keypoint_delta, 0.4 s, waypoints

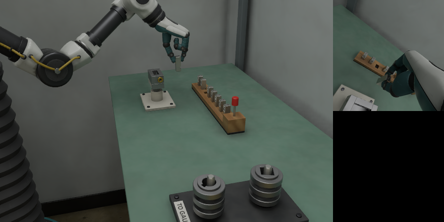R 24 301 976, 5 100 1, 98 -5 18, 3, tips 15 34 124, 16 60 125, 7 45 63, -10 43 56, -22 42 51. Base. Camera 452, -2 45 89, 100 4 0

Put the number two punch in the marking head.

R443488489501500500493501498t502517494i503482493m500500500r500500500l500500500 B500500500
